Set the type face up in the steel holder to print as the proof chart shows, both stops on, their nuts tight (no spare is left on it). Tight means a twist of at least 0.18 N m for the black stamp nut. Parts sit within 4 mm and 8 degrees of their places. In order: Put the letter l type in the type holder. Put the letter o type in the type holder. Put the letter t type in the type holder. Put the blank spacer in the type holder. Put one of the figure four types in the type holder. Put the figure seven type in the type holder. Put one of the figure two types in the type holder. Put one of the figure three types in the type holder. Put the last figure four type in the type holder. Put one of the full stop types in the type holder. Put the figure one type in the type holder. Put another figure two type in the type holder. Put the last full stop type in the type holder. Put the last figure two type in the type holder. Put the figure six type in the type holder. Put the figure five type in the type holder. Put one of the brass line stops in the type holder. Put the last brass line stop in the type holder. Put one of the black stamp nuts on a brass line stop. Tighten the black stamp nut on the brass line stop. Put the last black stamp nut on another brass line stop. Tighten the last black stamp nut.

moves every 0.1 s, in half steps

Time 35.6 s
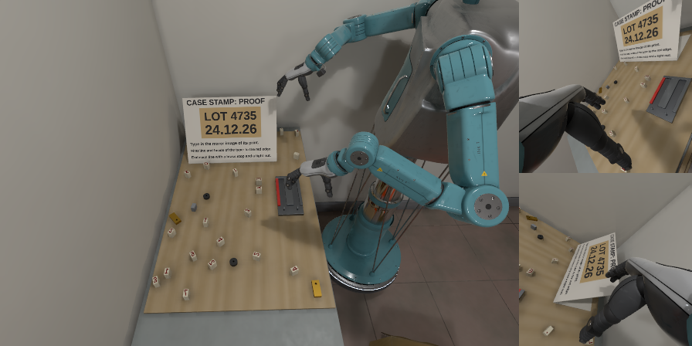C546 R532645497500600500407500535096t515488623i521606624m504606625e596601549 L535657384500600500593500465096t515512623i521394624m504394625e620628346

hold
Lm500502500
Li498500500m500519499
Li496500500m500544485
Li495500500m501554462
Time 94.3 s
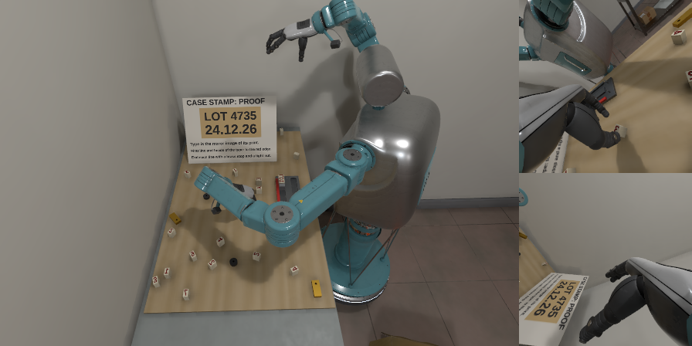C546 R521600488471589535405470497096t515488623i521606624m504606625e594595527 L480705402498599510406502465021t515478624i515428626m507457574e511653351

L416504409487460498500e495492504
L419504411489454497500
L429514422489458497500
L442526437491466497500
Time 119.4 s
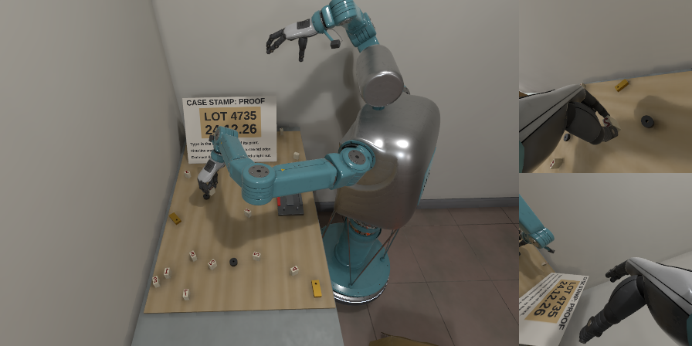C546 R521600488471589535405470497096t515488623i521606624m504606625e594595527 L450702425502600504564495576009t515469625i515434626m507456566e496643377

L500502500
hold
hold
B499501504
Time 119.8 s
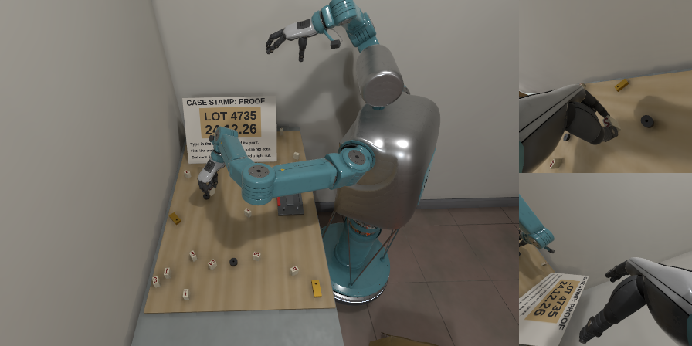C546 R521600488471589535405470497096t515488623i521606624m504606625e594595527 L450702425503600504564495576009t515469625i515434626m507456566e496643377

B497505515
B494511531
B492516546
B489520558
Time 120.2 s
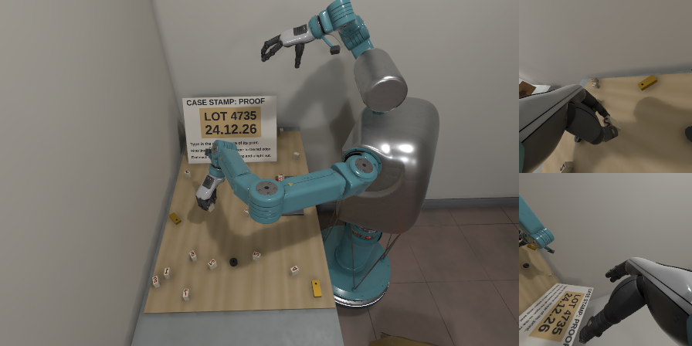C546 R515600471468589532405470486096t515488623i521606624m504606625e586595520 L451702401502600504556495583009t515469625i515434626m507456566e501643362

B487523565
B486524568
B487523566
B488520561
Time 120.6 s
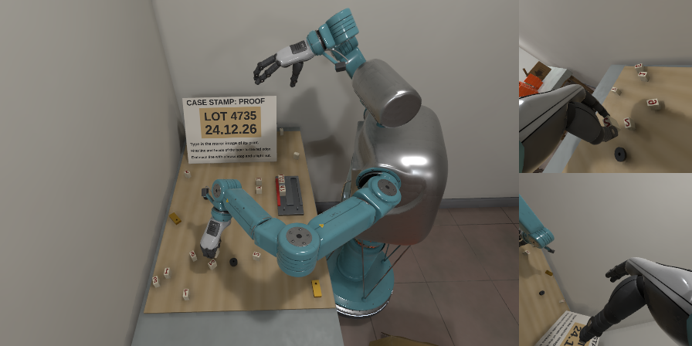C546 R510600436462589525410471467096t515488623i521606624m504606625e570595499 L462702355501600505538495592009t515469625i515434626m507456566e518643328

B490517552
B493513539
B496508523
hold
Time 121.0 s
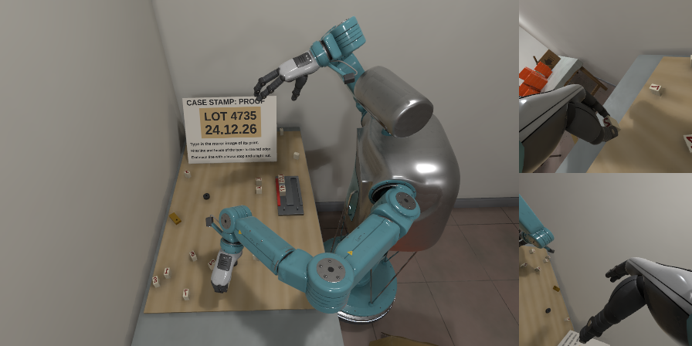C546 R510600419459589521414471458096t515488623i521606624m504606625e562595485 L471702333501600505528495596009t515469625i515434626m507456566e532643309

hold
hold
hold
hold
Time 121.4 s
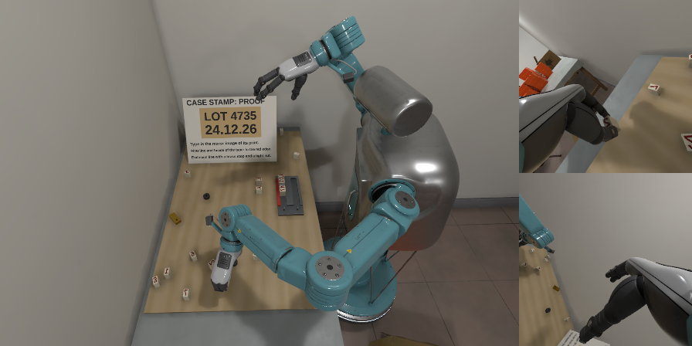C546 R510600420459589521414470459096t515488623i521606624m504606625e562595486 L470702334501600505528495596009t515469625i515434626m507456566e532643309

hold
hold
L505500509500502500500
L511500522500506500500
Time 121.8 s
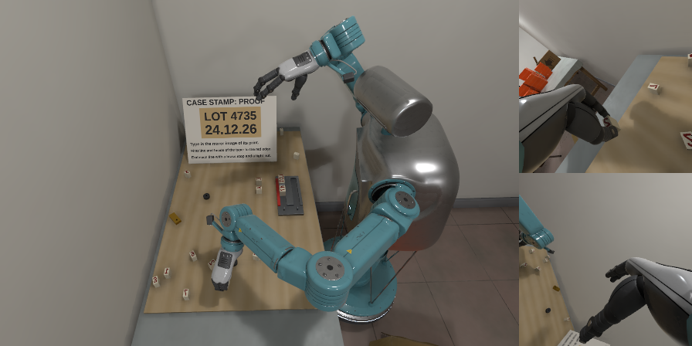C546 R510600420459589521414470459096t515488623i521606624m504606625e562595485 L471702335501600505529495595009t515469625i515434626m507456566e532643309

L521500539502512499500
L529500556502518499500
L540500578502524499500
L548500596503528497500e483492520
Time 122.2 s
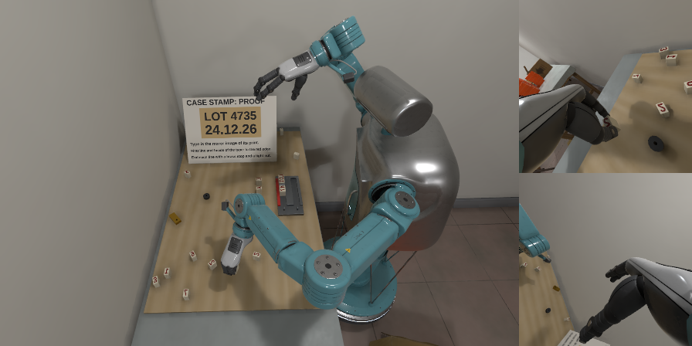C546 R510600420459589521414470459096t515488623i521606624m504606625e562595485 L478702349502600506543494590009t515469625i515434626m507456566e531643310

L554500609503532497500e476486531
L558500614503534497500e471490539
L561500617503536497500e465490553
L561502619503536497500e461490563
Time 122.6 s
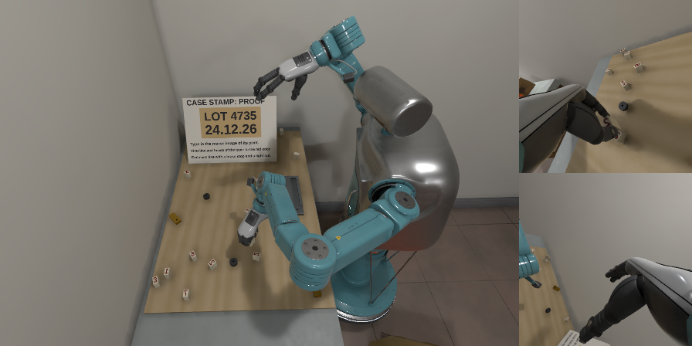C546 R510600420459589521414470459096t515488623i521606624m504606625e562595485 L490702373505600506564492576009t515469625i515434626m507456566e525641319

L560500619503536497500e461488574
L560502619503536495500
L560500619504536494500
L561502619503536495500t502494498m500499500
